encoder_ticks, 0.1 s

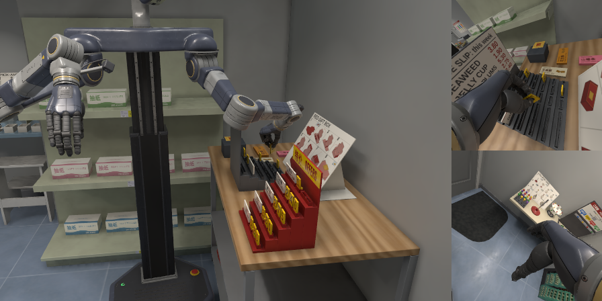R joints 44 80 -60 101 56 -96 44, 532 -192 414, 0 0 -100, 100 0 0, 96, tips 15 -12 123, 21 106 124, 4 106 125, -13 107 122, -28 104 102. L joints 19 67 104 94 -111 -72 110, 53 526 180, -21 18 -96, 85 52 -9, 1, tips 15 -40 124, 24 -55 126, 6 -55 125, -10 -43 56, -22 -42 51. Torso joints 707. Base. Camera 1415 -48 700, -91 24 -35, 25 97 1
2544,2958,1367,3202,2683,951,2547,96,15,-12,123,21,106,124,4,106,125,-13,107,122,-28,104,102,2262,2815,3231,3114,781,1224,3302,1,15,-40,124,24,-55,126,6,-55,125,-10,-43,56,-22,-42,51,707,0,0,2048

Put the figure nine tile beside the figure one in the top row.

2545,2958,1368,3203,2684,951,2548,96,15,-12,123,21,106,124,4,106,125,-13,107,122,-28,104,102,2079,2806,3255,3163,755,1233,3308,0,17,-51,120,23,-49,123,6,-50,122,-10,-43,56,-22,-42,50,707,0,0,2048
